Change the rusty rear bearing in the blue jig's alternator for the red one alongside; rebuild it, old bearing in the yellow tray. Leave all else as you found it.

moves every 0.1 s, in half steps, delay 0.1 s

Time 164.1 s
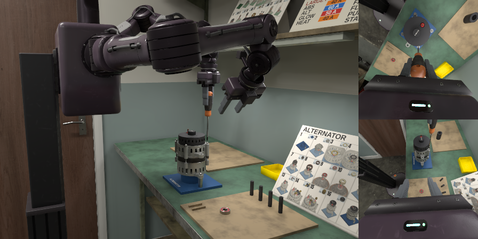C510 R537536484472571565591499541050e495492395 L528540555500600500561500579032e460450587

L497498502499608498500
L495498503500608500500
L494498502500608500500e499488481
L497498499499610498500e503496491
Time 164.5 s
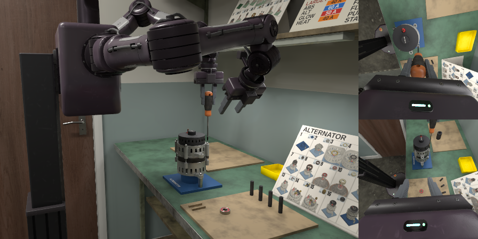C510 R537536484471571565591500541050e495492395 L528540556500600500600500508032e457445582

L498498501499610498500e504500492
L497500502502608499500e504502492
L497498502502608499500e505504494
L496498501500608500500e505504497
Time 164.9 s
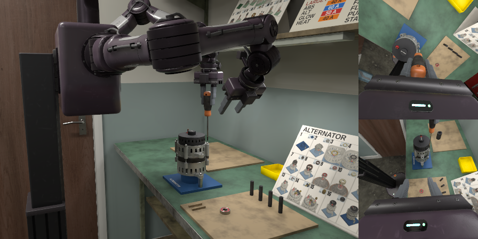C510 R537536484471571565591500541050e495492395 L528540556500600500574500432032e457444581

L496498501500608500500e505502494
L496498501500610500500e507504495
L496498501500610500500e507504495
L497498502500608500500e505504497
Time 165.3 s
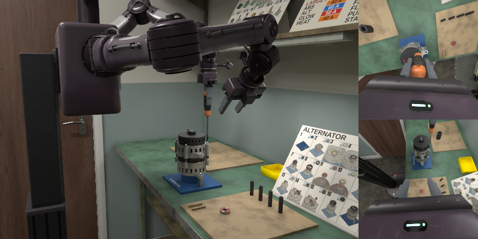C510 R537536484472571565591499541050e495492395 L528540555500600500500500400032e457444581

L497498502500608500500e507504495
L497498502500608500500e505502494
L496498501500608500500e504502492
L496498501500610500500e505504494
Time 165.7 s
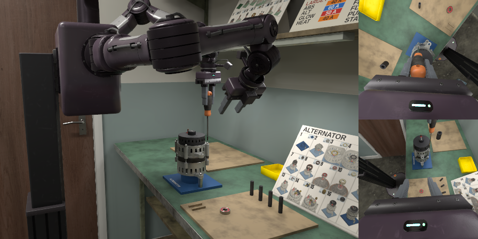C510 R537536484472571565591500541050e495492395 L528540555500600500434500425032e457443581

L496498501500602500500e509508499
L496498501498562501500
L497500502498522501500
L497500502500504500500
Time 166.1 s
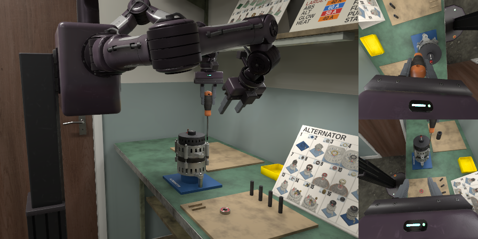C510 R537536484472571565591499541050e495492395 L528540555500600500400500494032e457444581

hold
hold
L497504499
L497510499
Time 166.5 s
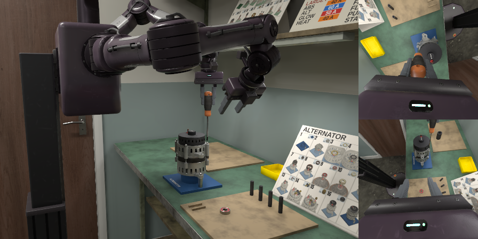C510 R537536484471571565591500541050e495492395 L528540555500600500400500496032e457444581

L498512501
L497512502500492500500
L497508502500452500500
L496508501500410500500
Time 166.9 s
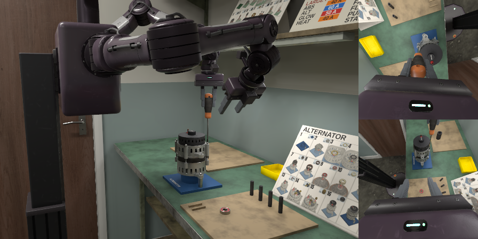C510 R537536484472571565591499541050e495492395 L528542555500600500401500489032e458445581

L497508502499390498500
L497508502499386498500
L497508502499384498500
L497508502499384498500
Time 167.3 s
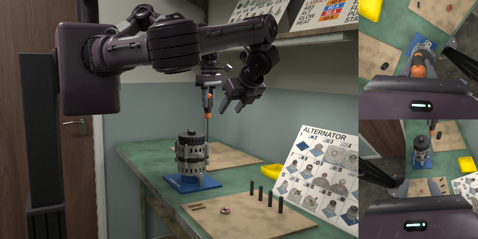C510 R537536484472571565591499541050e495492395 L528542555500600500440500420032e460450586

L497508502499384498500
L497508502499384498500e508520509
L497508502499386498500e507510503
L497508502500386500500e504506499
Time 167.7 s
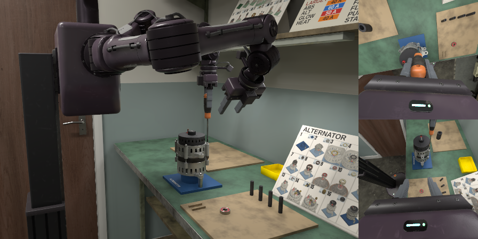C510 R537536484472571565591500541050e495492395 L528542555500600500523500403032e462455589

L497508502500386500500e505504497
L496508501500386500500e503504498
L496508501500384500500e503506498
L496508501500384500500e503506498
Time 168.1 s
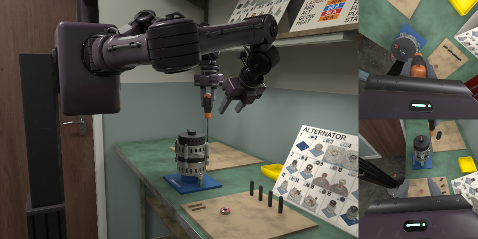C510 R537536484472571565591499541050e495492395 L528542555500600500589500454032e462455589

L496508501499384498500e504506499
L496508501499386498500e504504499
L497508502500386500500e506506498
L497508502500386500500e506508498
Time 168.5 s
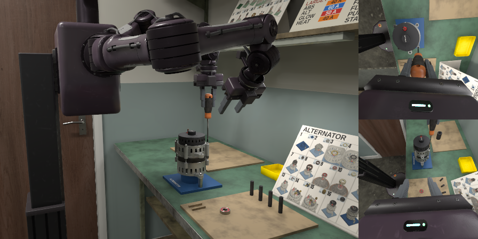C510 R537536484472571565591499541050e495492395 L528542555500600500593500538032e462455590

L497508502500384500500e503506498
L496506501500384500500e502502496
L496506501500384500500e506506498
L497506502500392500500
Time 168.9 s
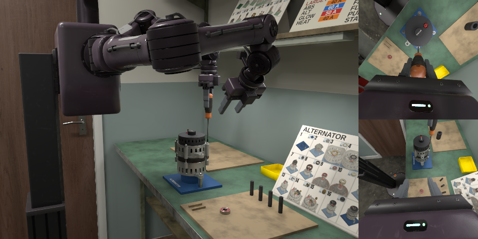C510 R537536484472571565591500541050e495492395 L528542555500600500531500595032e462455589

L497506502499434498500
L497506502499476498500
hold
hold
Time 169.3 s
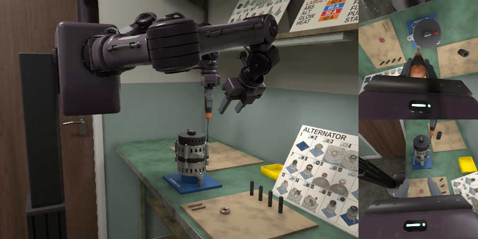C510 R537536484472571565591499541050e495492395 L528542555500600500491500600032e463457591

L497498502500506500500e499490488
L496488501500514500500e496480483
L496484501502526499500e494476480
L496484501502538499500e495478482
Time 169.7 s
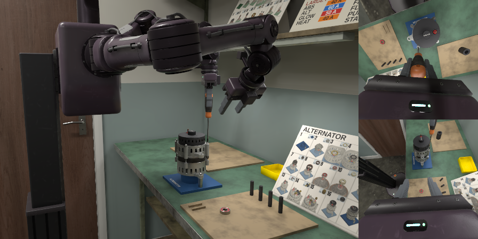C510 R537536484471571565591500541050e495492395 L528541555500600500498500600032e462455590

L494484502500558500500e496482483
L497484502500576500500e497486485
L499488503500590500500e497486482
L502492506500600500500e496480476
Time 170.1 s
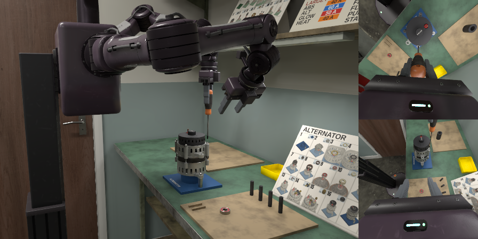C510 R537536484472571565591499541050e495492395 L528538555500600500538500593032e460450587

L503492508500606500500e493478473
L504492509500606500500e493478473
L506492515500606500500e496482476
L505492521500606500500e502496489
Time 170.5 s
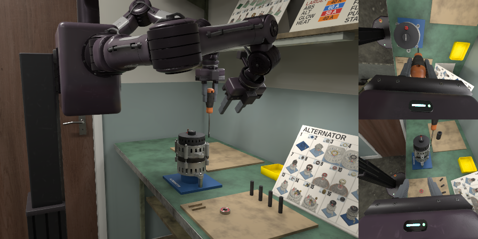C510 R537536484471571565591500541050e495492395 L529537557500600500595500530032e458445582

L505494525499606498500e507510503
L506496530500606500500e508516509
L504496534500606500500e507514510
L498496533500608500500e505512514
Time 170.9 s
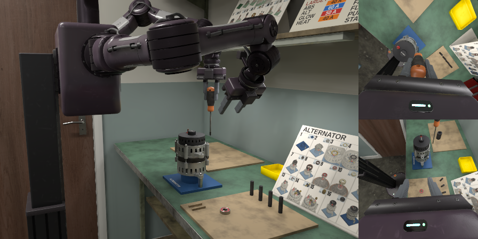C510 R537536484472571565591500541050e495492395 L531536562500600500592500460032e457445583

L491498533502608499500e501512519
L487498534502606499500e498510521
L481498532500608500500e496508522
L478500532498608501500e493508525
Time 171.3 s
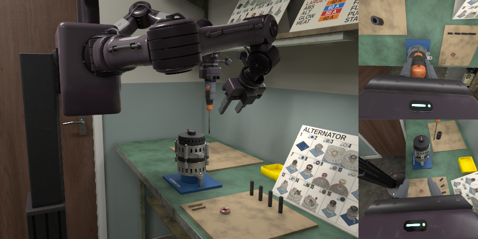C510 R537536484471571565591500541050e495492395 L530535570500600500525500403032e456447588

L474502530500608500500e490504524
L472502522500606500500e488500521
L470502516500606500500e488502521
L469504512500606500500e487500516
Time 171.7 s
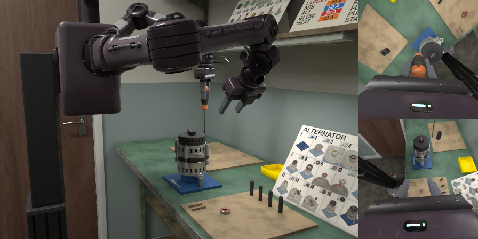C510 R537536484471571565591500541050e495492395 L526536575500600500455500411032e453447594

L472504509500608500500e489500512
L473504507500608500500e491502511
L476504504500606500500e493500507
L482504503500606500500
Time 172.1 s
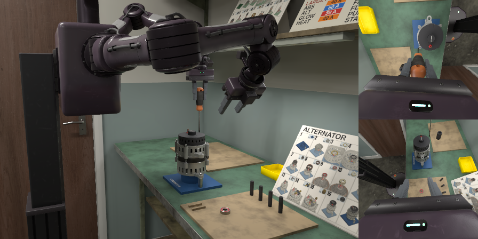C510 R537536484472571565591500541050e495492395 L520537577500600500402500481032e449447598

L487506502501608502500
L490506500501600502500
L493502500500562500500
hold
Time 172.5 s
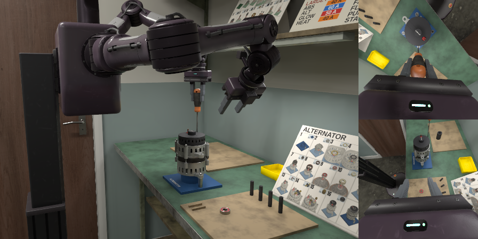C510 R537536484471571565591500541050e495492395 L518539577500600500415500553032e447444596

hold
hold
hold
hold
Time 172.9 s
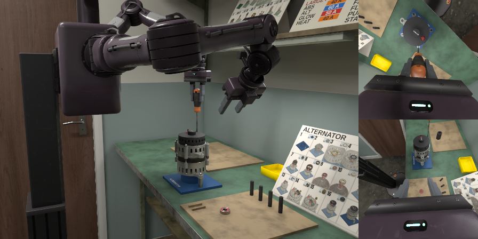C510 R537536484472571565591500541050e495492395 L518539577500600500417500556032e446443596

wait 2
L497506502
L496512505
L496514505
L495512503500498500500
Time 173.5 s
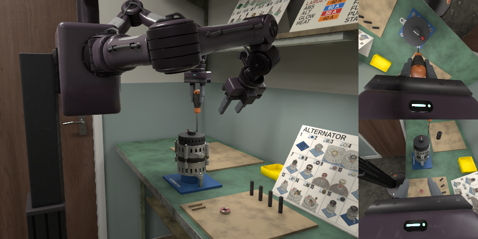C510 R537536484472571565591500541050e495492395 L518540577500600500417500556032e447444596

L494512502
L496510501499492498500
L496506501499452498500
L497506502500410500500
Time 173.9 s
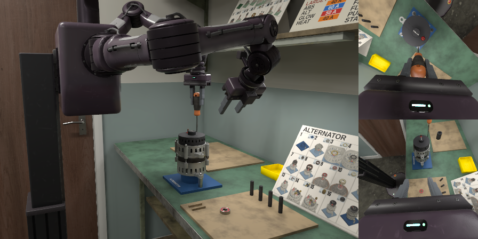C510 R537536484472571565591500541050e495492395 L518543578500600500415500553032e447445598

L497506502498390501500
L497506502498386501500
L497506502499386498500
L496506501499386498500
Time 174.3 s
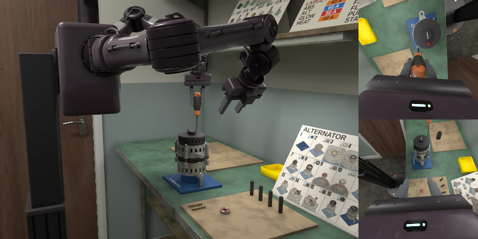C510 R537536484472571565591499541050e495492395 L518543578500600500402500481032e449450602

L496506501500388500500
L496506501500396500500e510522510
L496506501499434498500
L497506502497476499500
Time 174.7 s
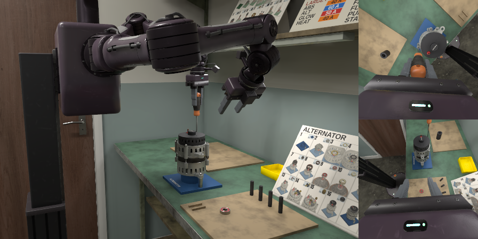C510 R537536484472571565591499541050e495492395 L518543578500600501448501415032e450455605

hold
hold
L497506499500452500500e507504495
L497506499500402500500e507504495
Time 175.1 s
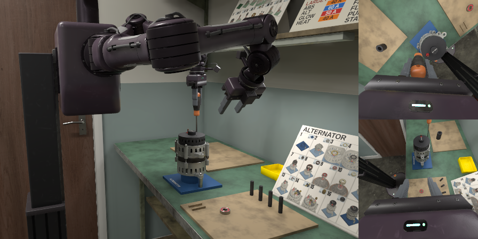C510 R537536484472571565591499541050e495492395 L518543578500600500457500410032e450456606

L498506501500386500500e505502497
L497506502499384498500e506506501
L497506502499382498500e503504501
L497506502499382498500e504508502
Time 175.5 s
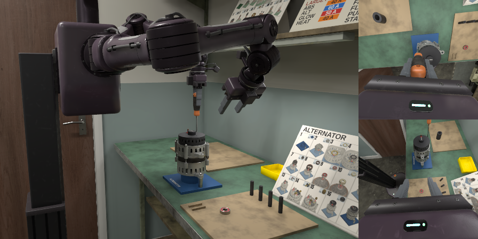C510 R537536484472571565591499541050e495492395 L518543578500600500535500406032e450456606

L497506499499384498500e504504499
L497506499500384500500e504504499
L497506499500384500500e505502497
L498506501499382498500e504506499
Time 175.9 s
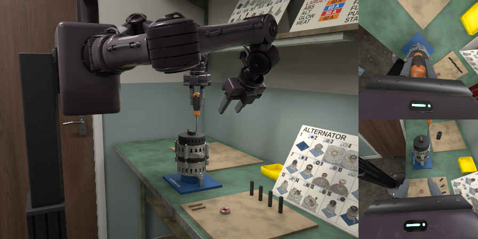C510 R537536484472571565591499541050e495492395 L518543578500600500595500468032e450456606

L497506502499382498500e504504499
L497506502499384498500e504508502
L497506502499384498500e504504499
L498506501499384498500e505502497
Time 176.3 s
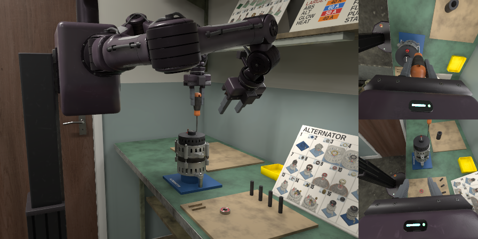C510 R537536484472571565591499541050e495492395 L518543578500600500585500553032e450456606

L498506501500382500500e505502497
L498506501500382500500e507508500
L497506502499382498500e503504501
L497506502499392498500
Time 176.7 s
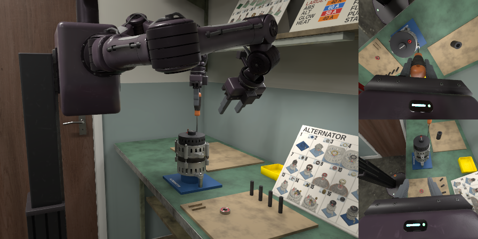C510 R537536484472571565591499541050e495492395 L518543577500600500513500599032e450456606

L497506502499434498500
L497506502500476500500
hold
hold
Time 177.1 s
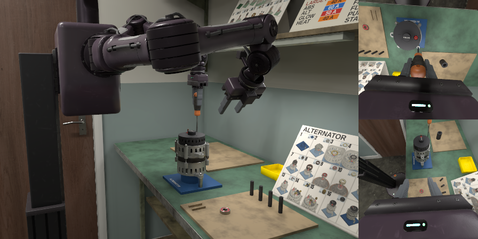C510 R537536484472571565591499541050e495492395 L518543578500600500462500592032e450457606

L496496501500506500500
L497488502499514498500
L497484502500526500500
L496486501500540500500e501484487
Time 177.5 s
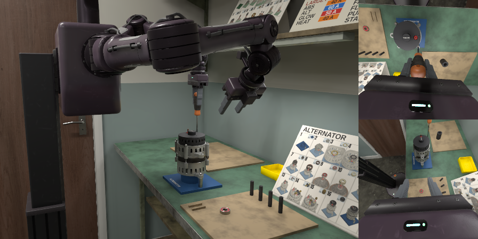C510 R537536484471571565591500541050e495492395 L518542578500600500466500594032e450457607

L494490499500568500500e499480484
L494496499500596500500e500480483
L497498502500606500500
L497498502500608500500e499478481
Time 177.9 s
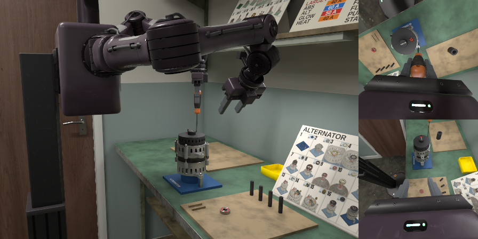C510 R537536484471571565591500541050e495492395 L518540578500600500505500600032e449453604

L497500502500608500500
L497498502499608498500e502492489
L496498501499610498500
L496498501502610499500e505502497
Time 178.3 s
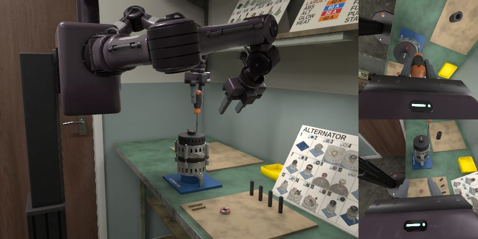C510 R537536484471571565591500541050e495492395 L518540578500600500583500556032e448449601

L497498499502608499500e509508499
L498500501500608500500
L497498502500608500500e507500495
L496498501500610500500
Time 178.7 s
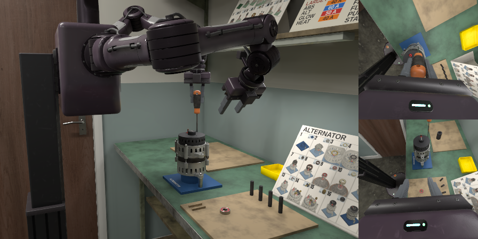C510 R537536484472571565591500541050e495492395 L518540578500600500597500477032e448448601

L496500501500610500500e504504499
L497498502500608500500e506506501
L497498502500608500500e506506501
L497498502500610500500e506504498
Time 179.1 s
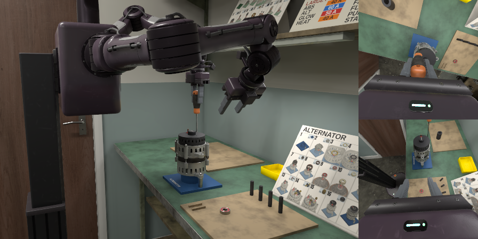C510 R537536484471571565591500541050e495492395 L518540578500600500549500413032e448448601

L496500501500608500500
L497498499500608500500e506504498
L497498499500610500500
L497498502498610501500e505502497
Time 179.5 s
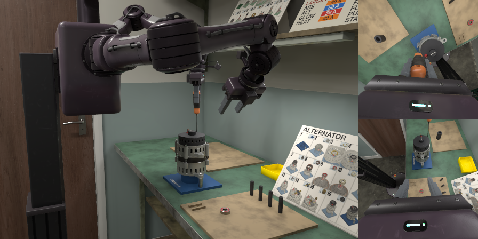C510 R537536484471571565591500541050e495492395 L518540578500600500478500402032e448448601

L497498502500608500500e505502497
L496498501500600500500e504506499
L496498501500564500500
hold
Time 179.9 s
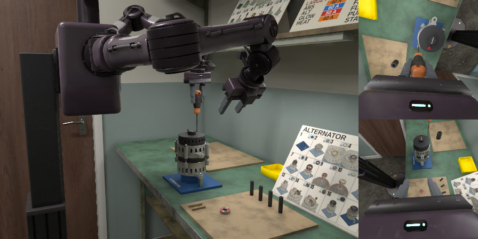C510 R537536484471571565591500541050e495492395 L518540578500600500410500457032e448448601

hold
L497498499500500500500
hold
L497500502
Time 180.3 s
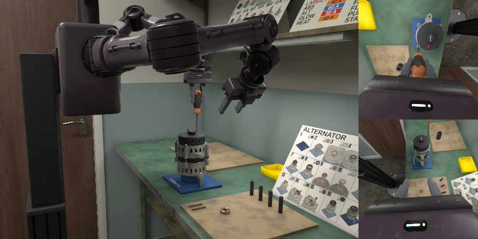C510 R537536484472571565591500541050e495492395 L518540578500600500406500466032e448448601

L497506502
L497512502
L496512501
L496510501499492498500
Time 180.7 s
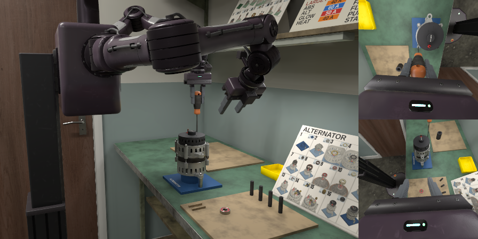C510 R537536484472571565591500541050e495492395 L518541578500600500406500466032e448449601

L496508501499452498500
L496506501500410500500
L497506502500390500500
L497506502499386498500
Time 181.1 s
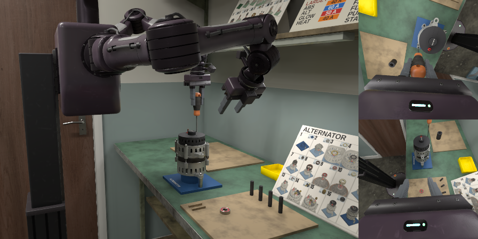C510 R537536484472571565591499541050e495492395 L518543578500600500417500444032e449452603

L497506502499386498500e507524514
L497506502499384498500e507510503
L497506502499384498500e506508501
L496506501499386498500e504504499
